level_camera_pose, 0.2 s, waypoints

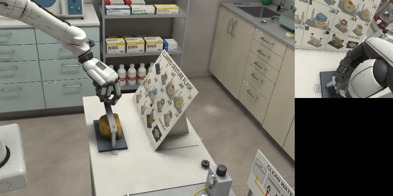R -137 698 1113, 0 100 0, 93 0 -37, 21, tips 22 46 176, 34 89 178, 8 88 178, -15 61 80, -31 59 72. Base. Camera 824, 3 52 85, 100 -6 0
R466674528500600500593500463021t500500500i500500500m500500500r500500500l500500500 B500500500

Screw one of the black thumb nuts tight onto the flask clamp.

R466674529499600499571500430006t502513496i498491497m500494497l501499500
